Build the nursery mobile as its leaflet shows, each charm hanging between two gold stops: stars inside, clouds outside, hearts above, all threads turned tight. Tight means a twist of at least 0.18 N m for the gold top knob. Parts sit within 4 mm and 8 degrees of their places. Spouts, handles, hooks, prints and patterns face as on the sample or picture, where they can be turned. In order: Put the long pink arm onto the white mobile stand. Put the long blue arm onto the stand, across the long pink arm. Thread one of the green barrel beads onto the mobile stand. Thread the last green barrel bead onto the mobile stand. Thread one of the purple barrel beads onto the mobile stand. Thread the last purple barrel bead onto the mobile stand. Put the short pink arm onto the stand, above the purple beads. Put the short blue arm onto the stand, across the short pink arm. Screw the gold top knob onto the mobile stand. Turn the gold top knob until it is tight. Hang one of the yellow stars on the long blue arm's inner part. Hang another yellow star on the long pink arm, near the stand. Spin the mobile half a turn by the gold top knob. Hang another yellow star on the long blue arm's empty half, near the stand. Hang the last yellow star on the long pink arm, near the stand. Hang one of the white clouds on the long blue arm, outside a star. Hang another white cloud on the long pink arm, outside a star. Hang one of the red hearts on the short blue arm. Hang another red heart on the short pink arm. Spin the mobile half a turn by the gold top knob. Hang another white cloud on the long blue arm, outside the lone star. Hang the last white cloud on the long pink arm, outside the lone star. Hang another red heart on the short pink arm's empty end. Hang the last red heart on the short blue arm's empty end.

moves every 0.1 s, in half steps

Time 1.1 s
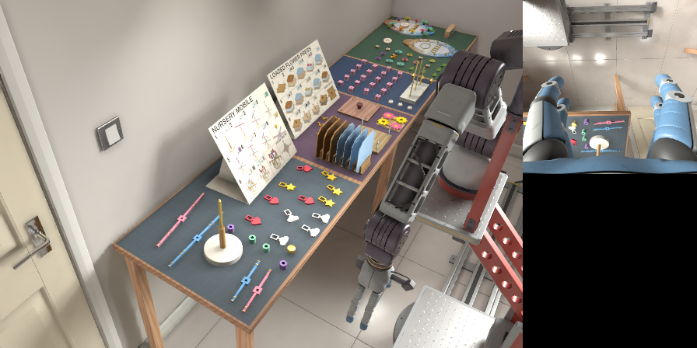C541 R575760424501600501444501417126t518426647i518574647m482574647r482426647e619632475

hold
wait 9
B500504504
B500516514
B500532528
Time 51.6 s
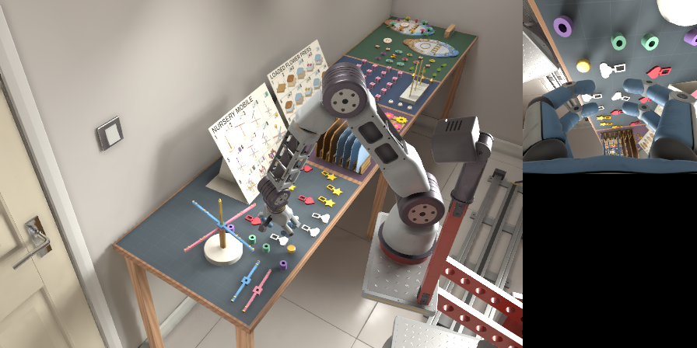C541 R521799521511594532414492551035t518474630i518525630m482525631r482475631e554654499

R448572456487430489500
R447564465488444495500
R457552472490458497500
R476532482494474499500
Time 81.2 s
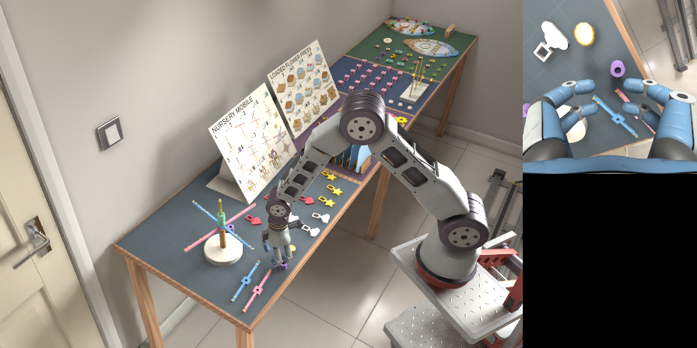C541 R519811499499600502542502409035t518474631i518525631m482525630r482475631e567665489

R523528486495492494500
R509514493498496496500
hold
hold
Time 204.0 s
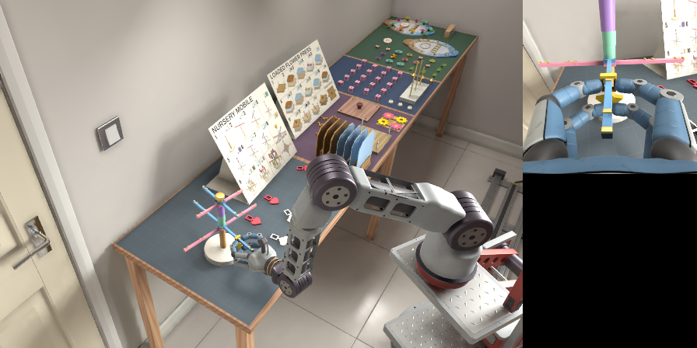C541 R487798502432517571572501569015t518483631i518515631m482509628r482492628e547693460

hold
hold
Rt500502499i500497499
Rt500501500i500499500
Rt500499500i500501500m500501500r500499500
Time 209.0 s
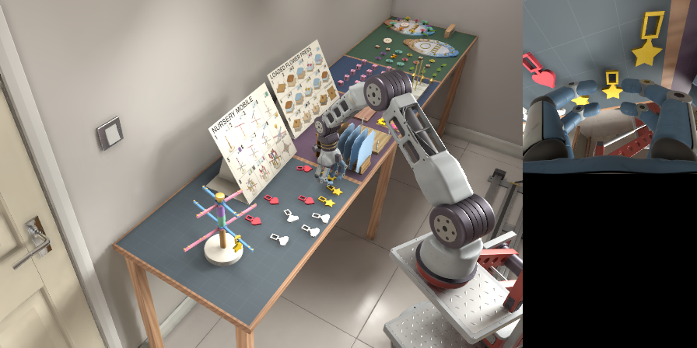C541 R575814598515597482574501567029t518477630i518522631m482522630r482478630e598683553

hold
hold
hold
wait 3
R506516495498500498500
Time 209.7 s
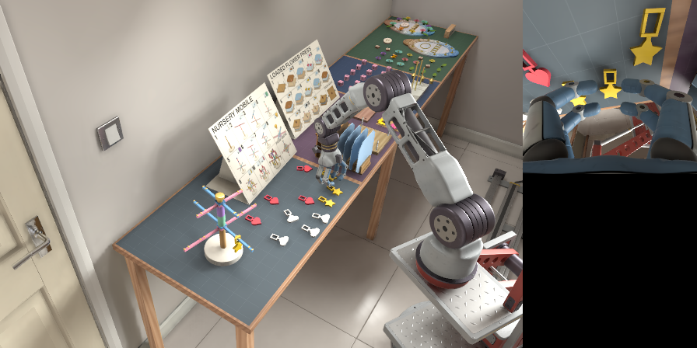C541 R576814598516597482573500568029t518477630i518522631m482522630r482478630e597684553

R509534489
R511544489
R509538491
R506524495
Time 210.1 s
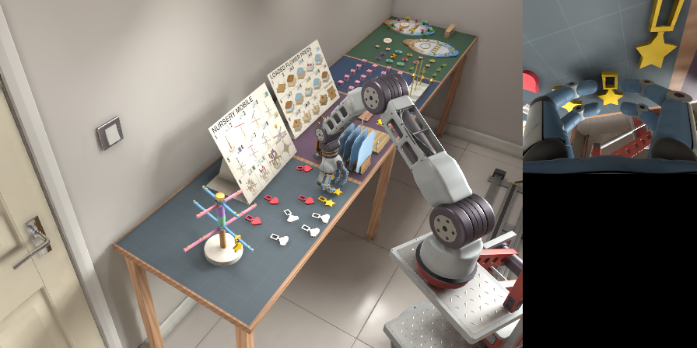C541 R578821596517597481573500568029t518477630i518522631m482522630r482478630e597688555

hold
R500502500
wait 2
Rt500505500i500496499m500497500r500503500
Rt500506500i500495499m500495500r500505500
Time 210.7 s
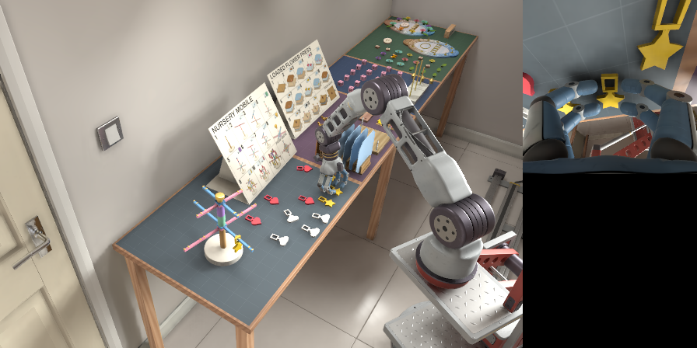C541 R578823596517597481573500568029t518477630i518522631m482522630r482478630e597688555

Ri500495500
Rt500503500i500495500m500495500r500505500
Ri500495500m500495500r500505500
Rt500502500i500496500
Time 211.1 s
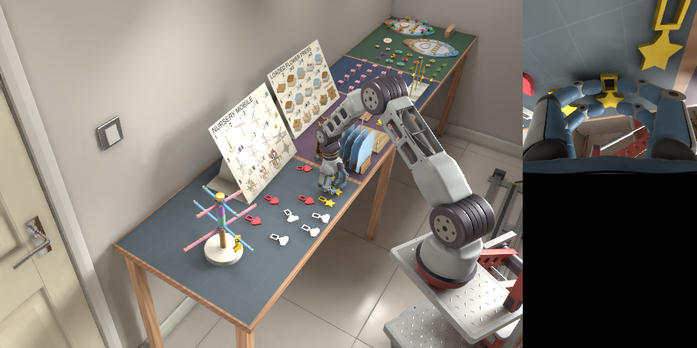C541 R578823596517597481573500568017t518483630i518516631m482516630r482485630e597688555

Rt500499500i500498499m500499500r500501500
Rt500501499i500495497m500497498r500503498
R498490502
R495472507t500504498i500495498m500496498r500504498
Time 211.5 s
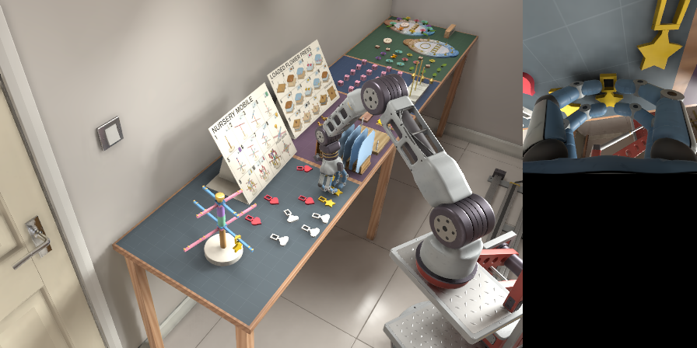C541 R578822596517597481573500568015t518483630i518514630m482512629r482488629e597688555

R482460526510492499500m500497499r500503499
R466460551528480500500i500496499m500498500r500502500
R446464571544466502500t500503499i500497499m500501501r500499501
R429468579551458506500
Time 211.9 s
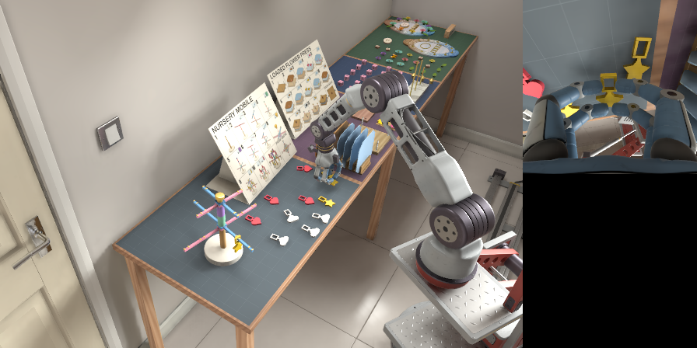C541 R573816603518598495567492574015t518484630i518515631m482510628r482490628e595683551

R410470572551452511500i500496499
R397476561550450520500m500499500r500501500
R391484542543448528500t500504499i500494498m500498500r500502500
R393496522535448535500i500493497m500497499r500503499
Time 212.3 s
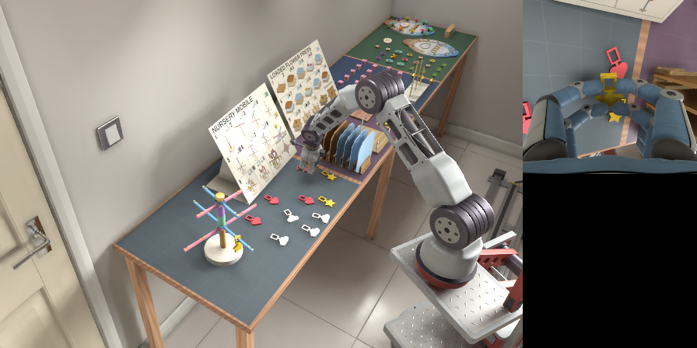C541 R552810619500594535539468586015t518484630i518515631m482510629r482490629e590681545

R399504495525450538500t501505498i500492497m500497499r500503499
R411510470514452541500
R419512447504454544500i500493497m500499500r500501500
R427514420494452549500t500504498i500494497m500501501r500499501
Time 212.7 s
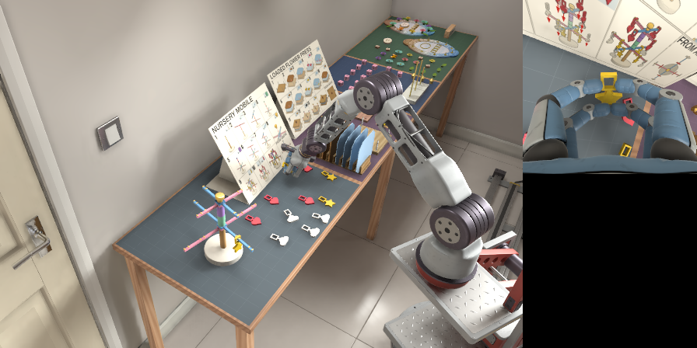C541 R532811615462584540519465592015t519484631i518515632m482508628r482493628e589681545

R432512394485448552500t499503498i500495497m500502501r500498501
R443504377478448550500i500496498m500503501r500497501
R452492370474450550500t500502499
R460480369470450549500m500502501r500498501
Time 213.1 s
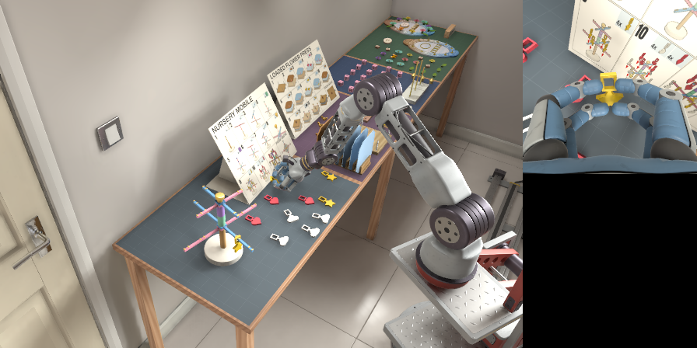C541 R520811595431571515499478597015t518484631i518515632m482510629r482490629e590684548

R467470372466448547500
R471462376464444543500
R474458388465440539500
R476462410471438533500
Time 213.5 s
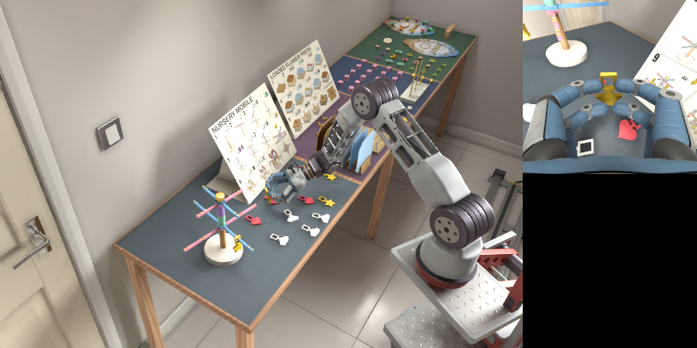C541 R512803565415541468463496593015t519484631i518514632m482511630r482489630e588691552

R478472430476440524500
R481484443481448516500
R484492451487462507500
R481498462
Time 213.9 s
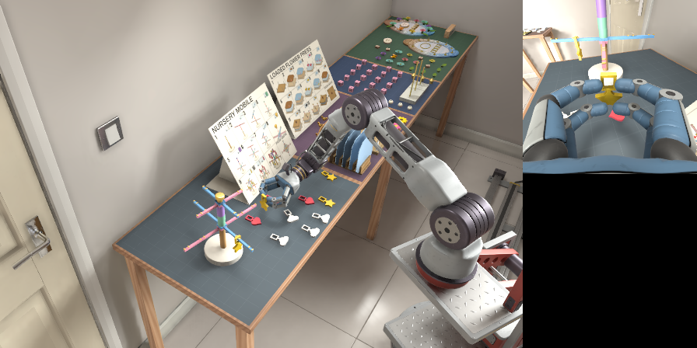C541 R508798552428526436434501575015t519484631i518514632m482511630r482489630e583701553

R480498476498494502500i501496498
R487500487i501496498
Rt500503498i501496498
Rt500504498i501495498m500499499r500501499
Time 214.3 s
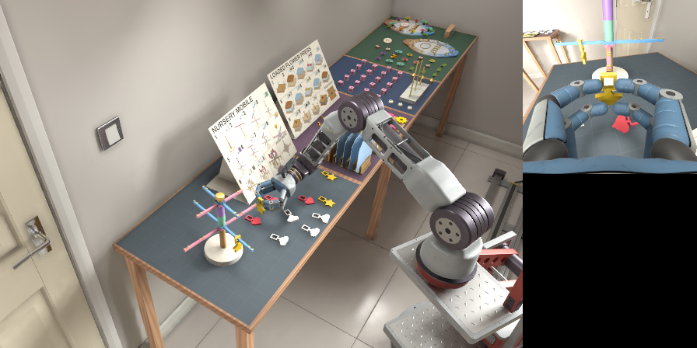C541 R506798548430524433431501573015t519483631i518514632m482511630r482489630e580701551

R500500502i501495498m500498499r500502499
Ri501495497
Ri501495497
Ri501495497
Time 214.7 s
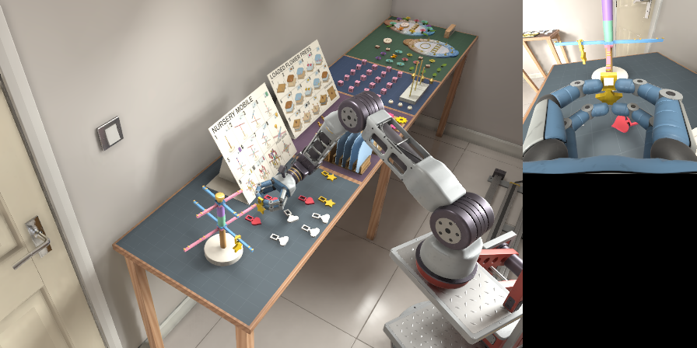C541 R506798549429524433432501573015t519484631i518515632m482510629r482491629e581701551

hold
Ri501495498m500501500r500499500
Rt500503498i501496498
Ri501496498
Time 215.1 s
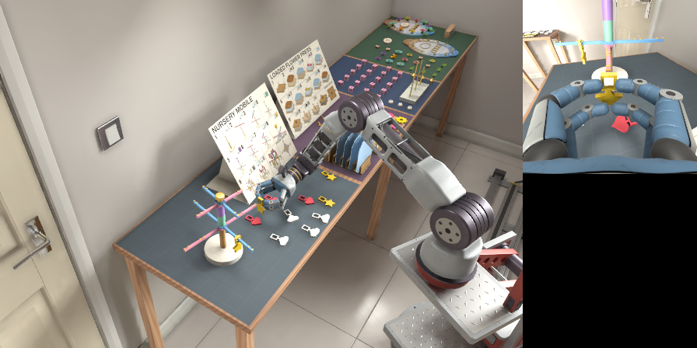C541 R506798549429524433432501573015t519484631i518515632m482510629r482491629e581701551

Ri501496498m500501501
Ri501495497
R495500494500502500500i501495497m500499500
R489500489502506502500i501495497r500501500
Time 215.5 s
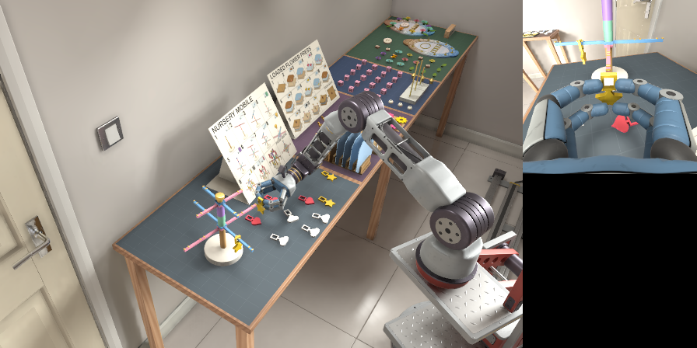C541 R506798549429524434432501573015t519484631i518515632m482511630r482490629e580701551

R480500480i501495498
R471500472i501495498
R465502467i501495498
R463500465i501495498m500501500r500499500
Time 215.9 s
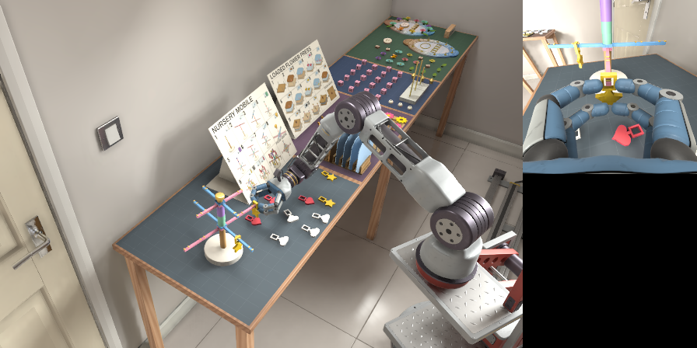C541 R500798543428524436434500575015t519484631i518515632m482510629r482491629e577700548

R465500467i501496498
R465500467i501496498
R465500467i501495498
R465500467i501495498m500499500r500501500
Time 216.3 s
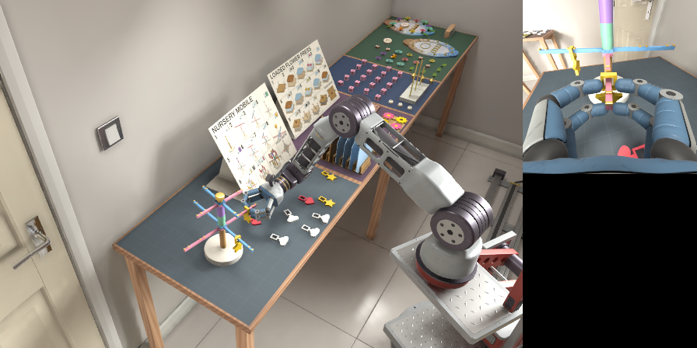C541 R494798537428525435433500575015t519484631i518515632m482511629r482490629e572700543

R472500474i501495498
R480502484i501495497
R491504491i501494497
R498506496i501495497
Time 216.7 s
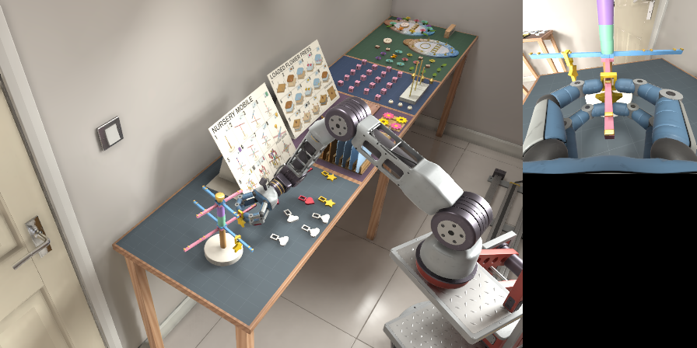C541 R488798533428525436434500575015t519484631i518515632m482510629r482491629e569701541

R500508500i501495498m500501500r500499500
R500508500t500503499i501496498
Ri501496498r500499501
Ri501496498
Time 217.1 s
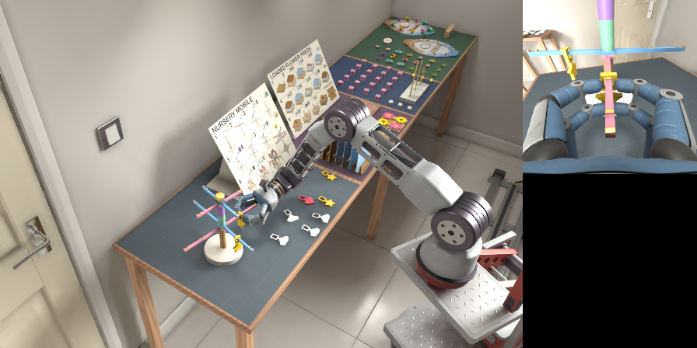C541 R489800532428525436434500575015t519484631i518515632m482510629r482490629e569702541

Ri501496498
hold
Ri501496498
Rt500501499i501498499
Rt500501500i500499500
Rt500499500i500501500r500499500
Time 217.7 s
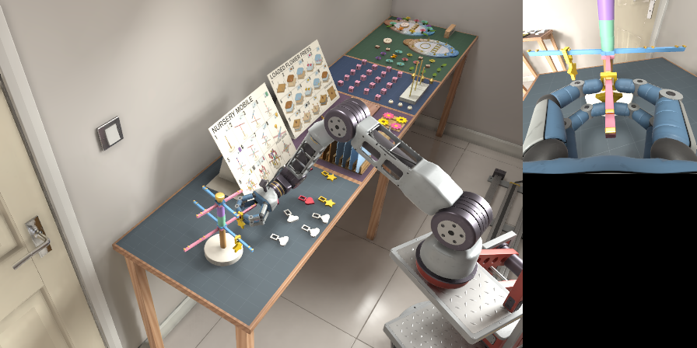C541 R489800532428525436434500575015t519484631i518515632m482511629r482490630e569702541

Rm500501500
Rt500498500i500502500m500502500r500498500
Rt500497499i500504499m500506500r500493500
Rt500494499i500507499m500510501r500490500
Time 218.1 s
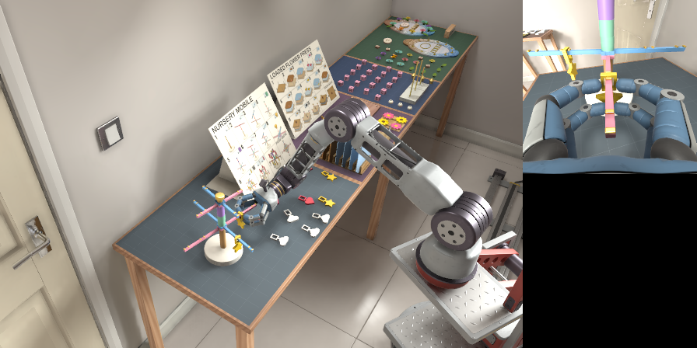C541 R489800532428525436434500575018t519482631i518516632m482512629r482488630e569702541

Rm500510501r500490500
Rt500497500
hold
hold
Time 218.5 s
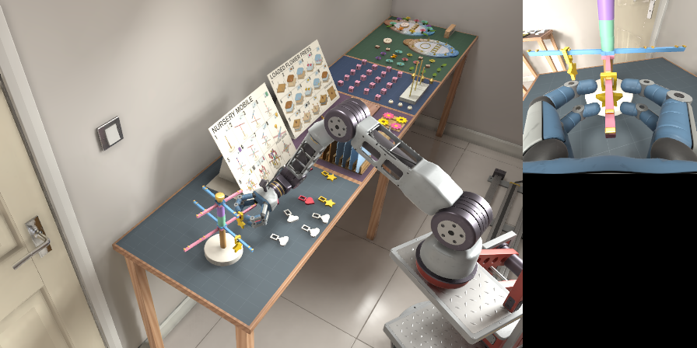C541 R489800532428525436434500575029t519477631i518522631m482522631r482477630e569702541

Rt500501500
R507500505
R520500520
R542498540
R564498561
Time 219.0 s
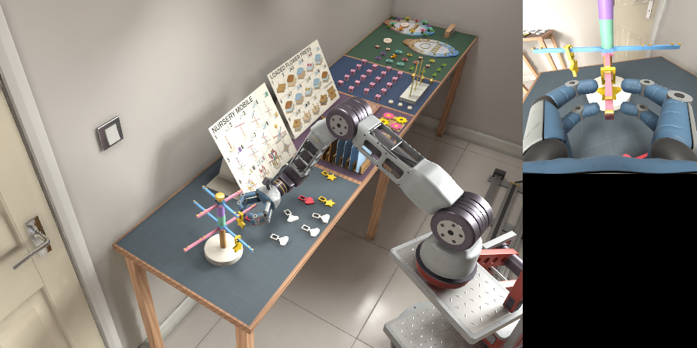C541 R492800536428524436434500575028t519478631i518522631m482523631r482477630e571702543

R569494576504502502500
R550480590513506507500
R512464593523510512500
R464454590534514519500
